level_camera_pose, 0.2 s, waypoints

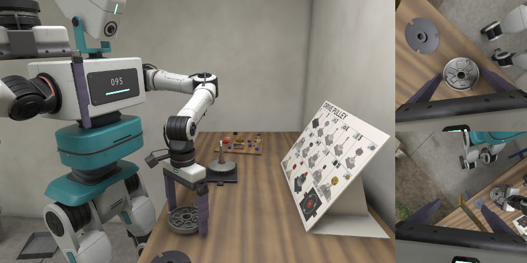R -275 112 419, 0 100 1, 82 -1 57, 128. L -51 432 590, 0 100 0, -65 0 76, 126. Camera 1273, -1 30 95, 100 5 0
R431528355500600501582499557128 L487608398500600500435500576126

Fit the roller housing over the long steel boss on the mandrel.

L487608398500600500435500576092
